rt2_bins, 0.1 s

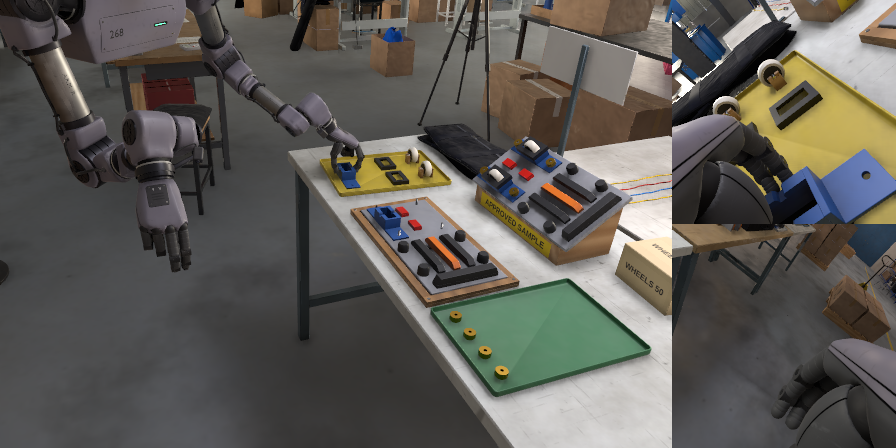R 443 -300 214, 0 0 -100, 79 -61 0, 29, tips 15 25 124, 22 69 125, 5 69 125, -11 40 66, -27 38 60. L 308 525 35, 0 0 -100, -68 -73 0, 47, tips 15 -16 124, 23 -77 126, 5 -77 126, -11 -40 66, -27 -37 59. Base. Camera 1100 -874 773, -44 74 -50, 86 52 2

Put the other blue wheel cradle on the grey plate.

0 128 128 128 128 128 128 177 128 128 128 128 128 128 128 128 128 128 128 128 128 128 128 128 128 128 128 128 128 153 128 126 128 127 131 128 128 130 128 128 128 128 128 128 128 128 128 128
